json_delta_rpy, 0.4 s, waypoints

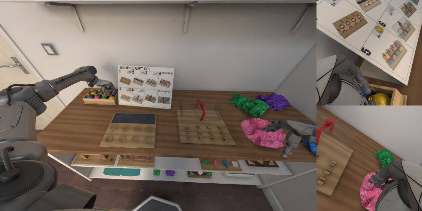R 478 -400 959, 0 0 -100, 100 0 0, 104, tips 9 -10 133, 25 112 135, 6 113 135, -11 113 131. L 706 555 870, 1 0 -100, -83 56 -1, 4, tips 17 -36 122, 18 -66 123, 7 -47 80, -11 -43 71. Base. Head 14 42. Camera 136 21 1371, 72 18 -67, 24 -97 0

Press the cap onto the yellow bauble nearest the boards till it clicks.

{"right": {"position": {"x": -0.1, "y": -1.0, "z": -0.3}, "rotation": {"roll": 0.0, "pitch": -0.1, "yaw": 0.0}, "thumb": {"thumb_x": 0.0, "thumb_y": 0.1, "thumb_z": 0.0}, "index": {"index_x": 0.0, "index_y": -0.1, "index_z": 0.0}, "ring": {"ring_x": 0.0, "ring_y": -0.1, "ring_z": 0.0}}, "left": {"position": {"x": 0.0, "y": -0.2, "z": 0.8}, "rotation": {"roll": 0.6, "pitch": -0.1, "yaw": -0.5}, "grip": 0.00, "thumb": {"thumb_x": 1.4, "thumb_y": -7.6, "thumb_z": 0.0}, "index": {"index_x": 1.2, "index_y": 7.0, "index_z": 0.1}, "middle": {"middle_x": 0.0, "middle_y": -0.1, "middle_z": 0.2}, "ring": {"ring_x": 0.0, "ring_y": 0.2, "ring_z": -0.4}}, "base": {"forward": 0.1, "left": -0.3, "turn_left": 0.0}, "head": {"pan": 0.3, "tilt": 0.0}}
